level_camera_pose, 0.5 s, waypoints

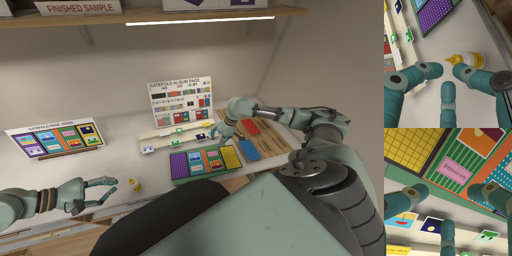R 146 580 405, -21 98 -7, -94 -22 -25, 49, tips 0 -33 147, 28 17 147, -28 16 147. L -302 507 156, 60 67 44, 24 37 -90, 14, tips 0 15 147, 13 -7 147, -14 -7 147. Base. Head -29 49. Camera 686, 0 75 66, 100 0 0
R536645351479598493406478475049t500500500i500500500m500500500 L425627289560567544524537410014t500500500i500500500m500500500 B500500500 E500500

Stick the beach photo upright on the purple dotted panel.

R545653380455588487415453475049 Lm500501500
